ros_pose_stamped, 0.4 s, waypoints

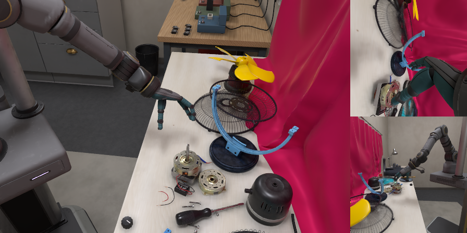R 240 489 139, 50 -9 -86, 26 96 4, 81, tips 13 -11 103, 18 89 104, 4 90 105. Camera 714 119 642, -62 48 -63, 61 79 0
pose: {position: {x: 0.2396, y: 0.4889, z: 0.1385}, orientation: {x: 0.133, y: 0.956, z: -0.013, w: 0.261}}
gripper: {position: 0.0806}
thumb: {thumb_x: 0.0128, thumb_y: -0.0106, thumb_z: 0.1031}
index: {index_x: 0.0182, index_y: 0.0894, index_z: 0.1038}
middle: {middle_x: 0.0037, middle_y: 0.0896, middle_z: 0.1051}

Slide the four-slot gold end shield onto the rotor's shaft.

pose: {position: {x: 0.2379, y: 0.4895, z: 0.1421}, orientation: {x: 0.132, y: 0.956, z: -0.014, w: 0.260}}
thumb: {thumb_x: 0.0132, thumb_y: -0.0104, thumb_z: 0.1035}
index: {index_x: 0.0182, index_y: 0.0894, index_z: 0.1037}
middle: {middle_x: 0.0037, middle_y: 0.0898, middle_z: 0.1051}
